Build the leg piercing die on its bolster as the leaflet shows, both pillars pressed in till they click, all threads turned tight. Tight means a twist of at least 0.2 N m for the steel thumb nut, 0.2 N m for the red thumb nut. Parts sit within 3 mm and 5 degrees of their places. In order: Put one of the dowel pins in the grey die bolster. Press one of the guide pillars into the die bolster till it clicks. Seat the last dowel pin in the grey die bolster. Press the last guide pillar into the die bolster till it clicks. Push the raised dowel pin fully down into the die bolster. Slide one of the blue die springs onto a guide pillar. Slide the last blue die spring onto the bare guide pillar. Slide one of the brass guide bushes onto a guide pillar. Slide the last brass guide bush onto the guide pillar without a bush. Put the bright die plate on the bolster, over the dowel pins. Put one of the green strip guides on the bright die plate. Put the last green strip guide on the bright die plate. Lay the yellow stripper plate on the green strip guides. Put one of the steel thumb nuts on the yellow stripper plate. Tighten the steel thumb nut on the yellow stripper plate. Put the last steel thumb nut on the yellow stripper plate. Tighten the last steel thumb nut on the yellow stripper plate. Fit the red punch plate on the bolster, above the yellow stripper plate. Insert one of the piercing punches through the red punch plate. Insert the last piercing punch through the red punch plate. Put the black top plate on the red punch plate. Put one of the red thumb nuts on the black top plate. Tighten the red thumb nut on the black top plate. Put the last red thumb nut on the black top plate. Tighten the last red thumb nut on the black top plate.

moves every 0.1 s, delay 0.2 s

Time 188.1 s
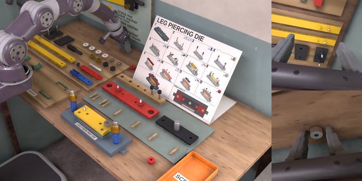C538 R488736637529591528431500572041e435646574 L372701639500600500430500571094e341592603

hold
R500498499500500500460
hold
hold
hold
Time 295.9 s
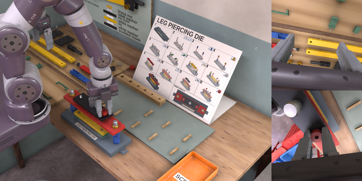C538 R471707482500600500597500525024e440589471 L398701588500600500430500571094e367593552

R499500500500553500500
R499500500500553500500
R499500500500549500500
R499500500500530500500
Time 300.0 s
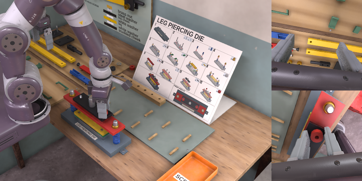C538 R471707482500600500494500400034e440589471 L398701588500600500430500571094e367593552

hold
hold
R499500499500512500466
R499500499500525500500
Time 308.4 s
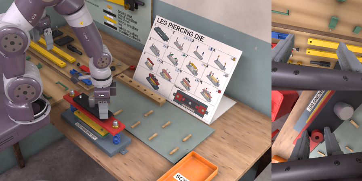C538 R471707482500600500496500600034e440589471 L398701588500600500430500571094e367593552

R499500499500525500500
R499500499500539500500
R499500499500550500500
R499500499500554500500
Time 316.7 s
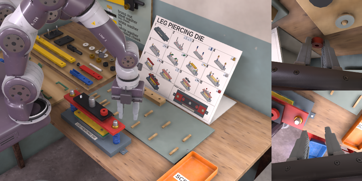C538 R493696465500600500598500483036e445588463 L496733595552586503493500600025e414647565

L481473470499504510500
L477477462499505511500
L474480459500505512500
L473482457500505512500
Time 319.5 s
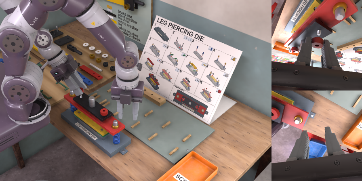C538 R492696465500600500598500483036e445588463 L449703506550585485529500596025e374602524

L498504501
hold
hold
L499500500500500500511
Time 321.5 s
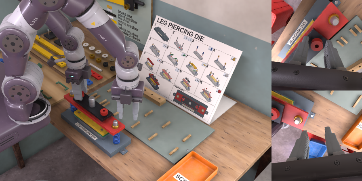C538 R493696465500600500598500483036e445588463 L448707506501600500528500596036e398600517

hold
L499499500500512499464
L499500500500525499500
L499500500500537500500
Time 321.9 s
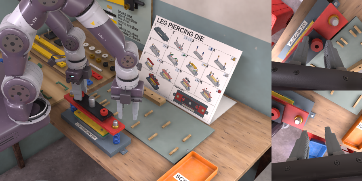C538 R492696465500600500598500483036e445588463 L447707506500600500531500595036e399601517

L499500500500545500500
L499500500500548500500
L499500501500549500500
L499500501500550499500
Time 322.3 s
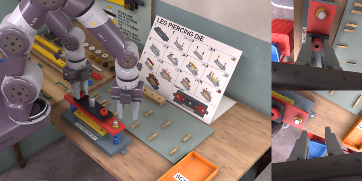C538 R492696465500600500598500483036e445588463 L447707506500600500579500562025e399601517

L499500501501550499500
L499500501501550499500
L500500501501549499500
L500500501501549499500
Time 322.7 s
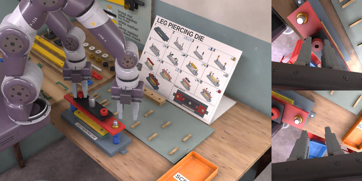C538 R492696465500600500598500483036e445588463 L447707506500600500599500490025e399601517

L500500500500550499500
L500500500500550499500
L500500500500549499500
L500500500500550499500
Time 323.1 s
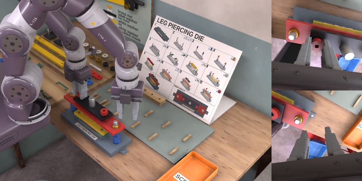C538 R492696465500600500598500483036e445588463 L447707506499600500565500424025e399601517

L500500500500546499500
L500500500500528499500
L500500500500510499500
hold
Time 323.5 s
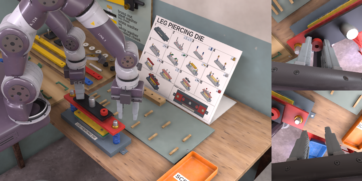C538 R492696465500600500598500483036e445588463 L447707506499600500502500400025e399601517

hold
L500500500500488499510
L500500500500474499509
L499500500500461500500
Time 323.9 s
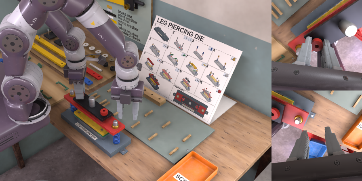C538 R492696465500600500598500483036e445588463 L447707506500600500500500400030e399601517

L499499500499452500500
L499499500499448500500
L499499500500448500500
L499499500500448500500
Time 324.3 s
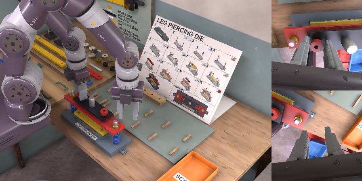C538 R492696465500600500598500483036e445588463 L448707506500600499559500419034e399601517

L499500500500447500500
L498500501500447500500
L498499501500447500500
L499499500499447500500
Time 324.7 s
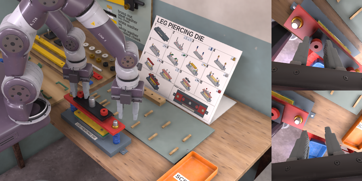C538 R492696465500600500598500483036e445588463 L448707506500600500599500487034e399601517

L499499500499448500500
L499499500500448500500
L499499500500447500500
L499500500499447500500
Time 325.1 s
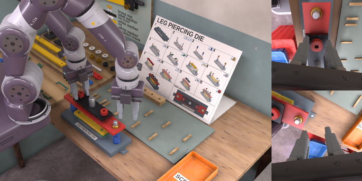C538 R492696465500600500598500483036e445588463 L447707506500600500578500562034e398601517

L499500500499447500500
L499499500499448500500
L498499500499448500500
L498499501500447501500
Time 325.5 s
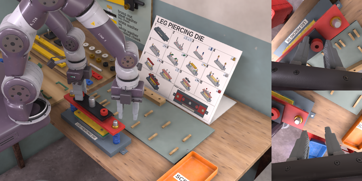C538 R492696465500600500598500483036e445588463 L448707506500600500508500600034e398601517

L499499500500447501500
L499499500499448500500
L499499500499448500500
L499499500500447500500
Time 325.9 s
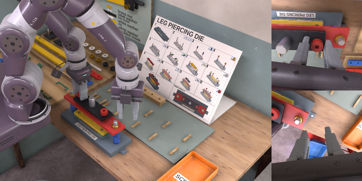C538 R492696465500600500598500483036e445588463 L447707506500600500434500575034e399601517

L499500500500447500500
L499500500500447500500
L499499500500447500500
L499499500500448500500
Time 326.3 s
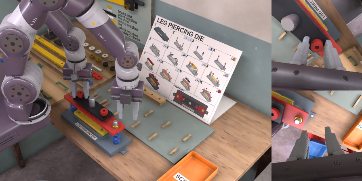C538 R492696465500600500598500483036e445588463 L447707506500600500400500504034e399601517

L499499500500448500500
L499499500500447499500
L499499500500451499500
L498499501499470500500
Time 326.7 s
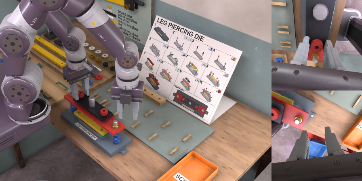C538 R492696465500600500598500483036e445588463 L447707506500600500428500430034e399602517

hold
L499499500500499500500
hold
hold
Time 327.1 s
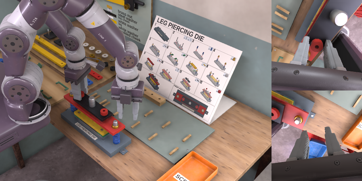C538 R492696465500600500598500483036e445588463 L447707506500600499458499409034e398601518

L499500500500512500466
L499500500500525500500
L499500500500537499500
L499500501500547499500
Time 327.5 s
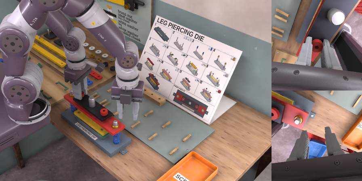C538 R492696465500600500598500483036e445588463 L447707506500600500447500415024e398601517

L499500501501552500500
L499500501501553499500
L499500501500553499500
L499500501500553499500
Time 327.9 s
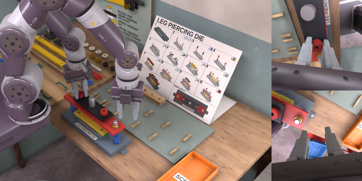C538 R492696465500600500598500483036e445588463 L447707506500600500404500471024e399602517

L499500501501553499500
L500500501501552499500
L500500501500552499500
L500500501500553499500
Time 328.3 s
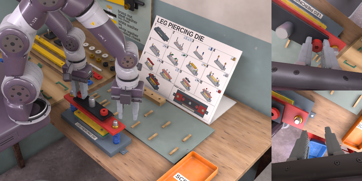C538 R492696465500600500598500483036e445588463 L447707506500600500413500549024e398601517

L500500500500553499500
L500499500500552499500
L500499500500552499500
L500499500500553499500
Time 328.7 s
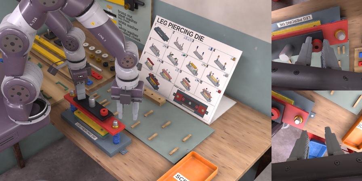C538 R492696465500600500598500483036e445588463 L447707506500600500475500597024e398602517

L500500500500553499500
L500500500500553499500
L500500500500553499500
L500500499500552499500
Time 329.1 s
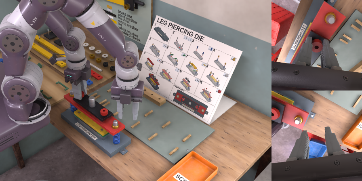C538 R492696465500600500598500483036e445588463 L447707506499600500553501585024e398602518

L500500499500552499500
L500500499500553499500
L500500499500553499500
L499499499500553499500
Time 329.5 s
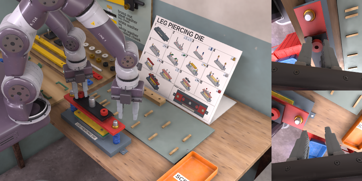C538 R492696465500600500598500483036e445588463 L447707506499600500598501521024e399602517

L499499499500553499500
L499500500499552499500
L499500500499552499500
L499499499500553499500
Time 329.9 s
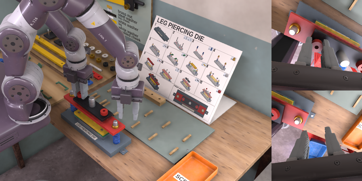C538 R492696465500600500598500483036e445588463 L447707506499600501582501443024e398602517

L499499500500553499500
L499500500499549499500
L499499500500530499500
L498499500500510499500
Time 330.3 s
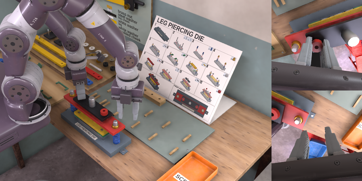C538 R492696465500600500598500483036e445588463 L448707506500600500517500401024e398602517

hold
hold
L499499500500488500511
L499499500500475500500
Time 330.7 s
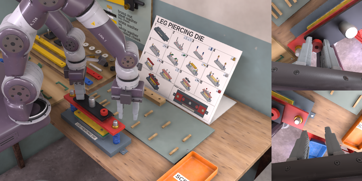C538 R492696465500600500598500483036e445588463 L447707506500600500499500400024e398602517

L499499500499462500500
L499500500499452500500
L499500500500449500500
L499499500500448500500
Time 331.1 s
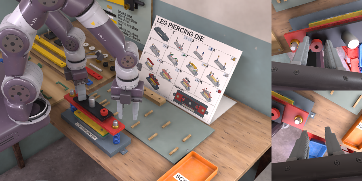C538 R492696465500600500598500483036e445588463 L447707506500600500543500410035e398602517

L498499500500447500500
L498499501500448500500
L499499501499448500500
L499499500499447500500
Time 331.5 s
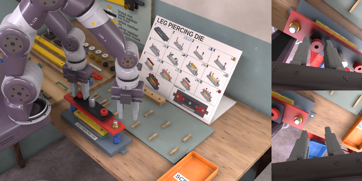C538 R492696465500600500598500483036e445588463 L447707506500600500595500468035e398602517

L499500500500447501500
L499500500500448501500
L499499500500448500500
L499499500499447500500
